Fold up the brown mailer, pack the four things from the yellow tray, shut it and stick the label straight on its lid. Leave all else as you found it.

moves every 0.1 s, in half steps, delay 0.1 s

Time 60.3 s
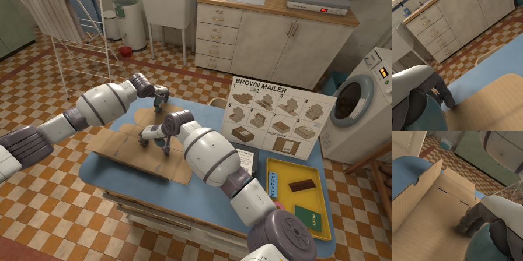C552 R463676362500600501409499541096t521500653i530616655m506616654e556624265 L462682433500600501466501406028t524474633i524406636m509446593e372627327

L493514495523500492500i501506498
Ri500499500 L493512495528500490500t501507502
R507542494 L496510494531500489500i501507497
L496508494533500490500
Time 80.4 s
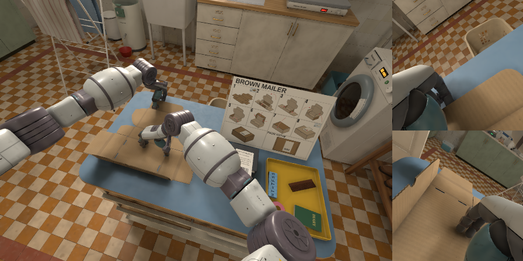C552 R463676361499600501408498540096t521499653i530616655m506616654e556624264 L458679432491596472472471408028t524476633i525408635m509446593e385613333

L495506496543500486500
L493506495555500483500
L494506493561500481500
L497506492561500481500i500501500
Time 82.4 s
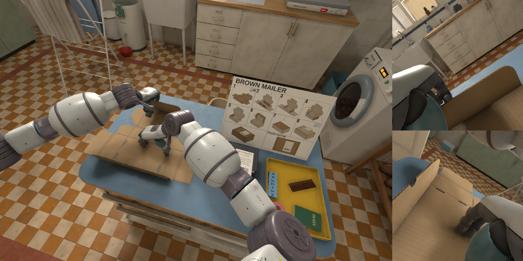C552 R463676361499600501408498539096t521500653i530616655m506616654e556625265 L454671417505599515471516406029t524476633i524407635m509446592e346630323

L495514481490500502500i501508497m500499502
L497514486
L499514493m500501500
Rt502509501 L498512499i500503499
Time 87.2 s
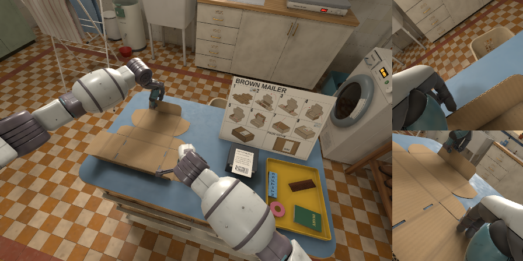C552 R498676340500600502499498600096t521499653i529616654m506615654e577625228 L457673428494598480472479406020t524471634i525415635m509446591e373616333

Rm500504502 Lt500497500i501505500
Lt500497500i500505500
Lt500497500i500505500
Lt500497499i501505500
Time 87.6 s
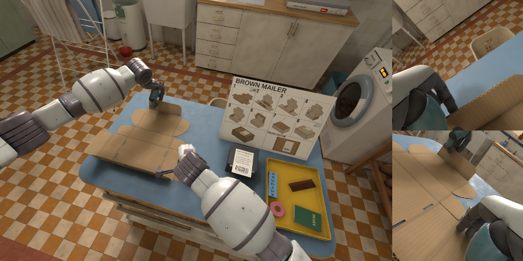C552 R498676340500600502499498600096t521499653i530616654m506615654e577625227 L457673428494598480472479406012t524466634i526422635m509446591e373617333

Rm500505502 Lt500496499i501505500
Lt500496500i501505500
Li500505500
Rm499505502 Lt500496500i500505500
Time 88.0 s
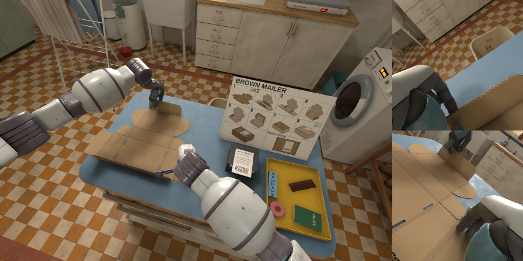C552 R498676340500600502499498600096t521500653i530616654m506615654e577625227 L457673428494598480472479406004t525462633i527429635m509446591e373617333

Lt499496500i500505500
Rm499506502 Lt500495500i501504500
Lt500495500i500499500
Rt503501501 Lt500495500i500499500
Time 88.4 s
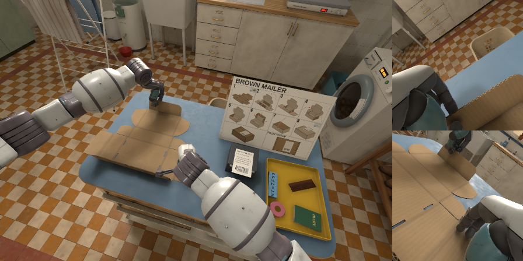C552 R498676340500600502499498600096t521500653i530616654m506615654e577625227 L457673428494598480472480406000t524457633i528433636m509446591e373617333

Lt500495500
Lt500495500
Rm500507502 Lt500500499i500502499
Lt501498498i501504498m500500499
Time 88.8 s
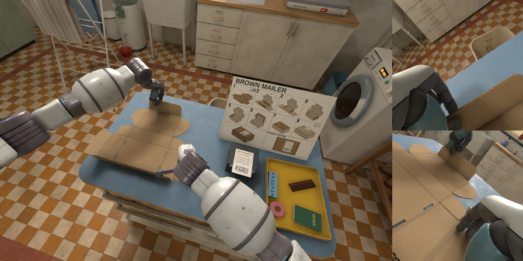C552 R498676340500600502498498600096t521500654i530616654m506616655e577625227 L457673428494598480472480406000t524453634i527431636m509446592e373617333

Lt501495497i501507497m500500496
L503502499t501494497i501507497
L504490495t501493497i501506497m500500496e488494503
L504468491510498498500m500500496e463496499
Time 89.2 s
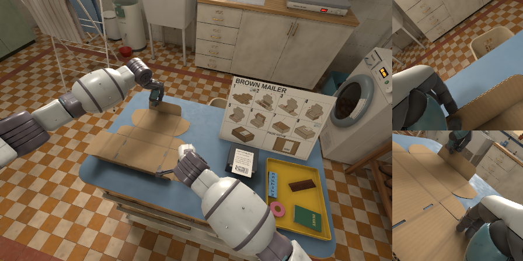C552 R498676340500600502499498600096t521500654i530616654m506615655e577625227 L457673428494598480472479406000t524453633i528434635m509446588e372617333

Rm499508501 L499450487520498494500t501493497m500500496
L496434479527500492500m500500496
Rt502501500m499509501 L491426470530502491500
L490418463530502491500i501506497m500500496
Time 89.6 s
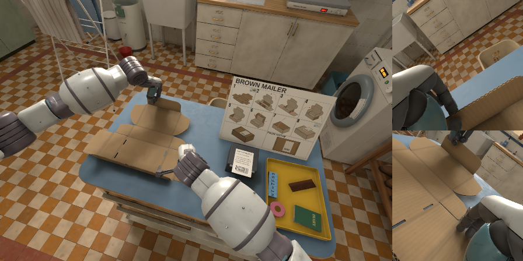C552 R498676340500600502498498600095t521500654i530616654m506616655e577624227 L456661424498600495472495404000t524452633i528434635m509445583e361617332

L488420458527500492500e423500486
Rt503500500 L487424451525500493500e429496487
L483428445523500492500m500499498e433498484
L481436439520500494500e439502480
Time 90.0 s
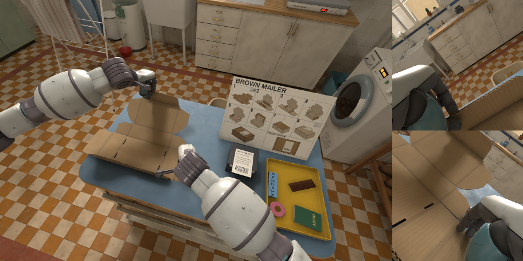C552 R498676340500600502498498600096t521500653i530616654m506616655e577625227 L454644414505599516472517405000t524452633i528434635m509445580e345618329

Rm499509501 L482444436520500494500e444504478
Rt503500500 L485456439519500495500e450504479
L486468446517500496500
L489482460512500497500
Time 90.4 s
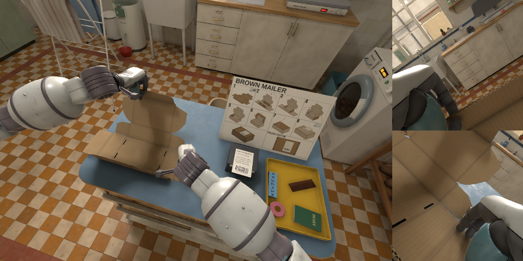C552 R498676340500600502498498600096t521500653i530616654m506616654e577624227 L450632403509595530474532409000t524452633i528434635m509444578e333619324

L494492478508500497500
L502508505500500500500
Rt503499500 L511520531490500502500
L519534556480500506500
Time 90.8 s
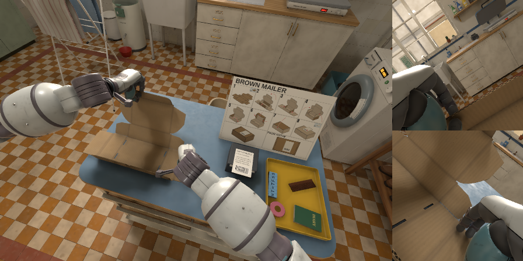C552 R498676340500600502498498600096t521500653i530616654m506616654e577624227 L449630398511593536474538411000t524452633i528434635m509444578e328620322

L523548573472500510500e556480533
Rm499509501 L524560580467500510500e566478535
Rt503499501 L524570580466500509500e572482531
L522572570466502509500
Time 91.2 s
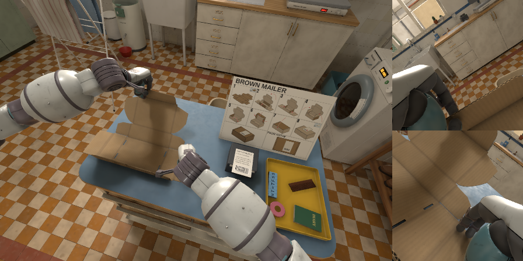C552 R498676340500600502498498600096t521500653i530616654m506616654e577625227 L452640411505598517473518405000t524452633i528434635m509444578e339617327

L519572561468500508500
Rm500510501 L515562546473500506500
Rt504499500 L510548533481500505500
L505528518
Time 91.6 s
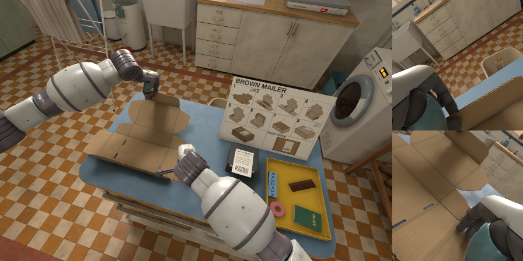C552 R498676340500600501498499600096t521500654i530616654m506616654e577624228 L455652421500600496472496404000t524452633i528434635m509444578e354615332

L505514509497500501500
hold
Rm499510501
Rt503498500m499510501 Lt501494497i501505497
L502508505499500502500t500498499i500502499
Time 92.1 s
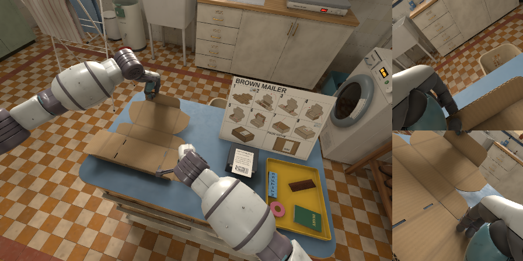C552 R498676340500600501498499600096t521500653i530616654m506616654e577624227 L456654422499600494472493404000t524452633i528434635m509444578e358615332

L503512508497500503500t500501500i500499500
L503510508
L504504506t500501500
Rm498511501 L507496505t500501500i500499500
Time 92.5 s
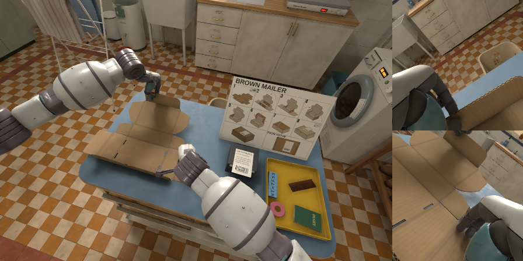C552 R498676340500600501498499600096t521500653i530616654m506616654e577624227 L456655423498600492472492404000t524453633i527432636m509444578e359614333

L512490503t500502500i499498500
Rt503497499 L538490497497500501500t500507500i499492499m500501503
Rm499511502 L568496488t500509500i499490499m500501507
L601500478496500500500t501511501i499489500m500500507e577488509
